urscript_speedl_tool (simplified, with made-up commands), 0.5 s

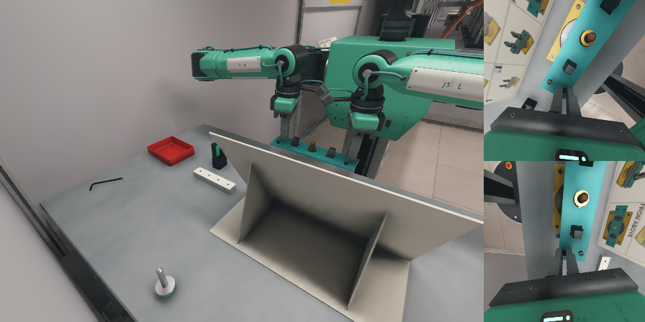R 122 321 630, 0 100 0, -37 0 -93, 8. L 278 322 511, 0 100 0, 28 0 96, 8. Base. Camera 474, -1 55 83, 100 2 0

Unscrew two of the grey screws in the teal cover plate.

right: speedl(in_tool([-0.001, -0.001, -0.001, 0.00, 0.00, -2.10]), a=5)
right: rq_move(255)
left: speedl(in_tool([0.001, 0.000, -0.002, 0.01, -0.01, -2.10]), a=5)
left: rq_move(255)
set_base([0.000, 0.000, 0.000])
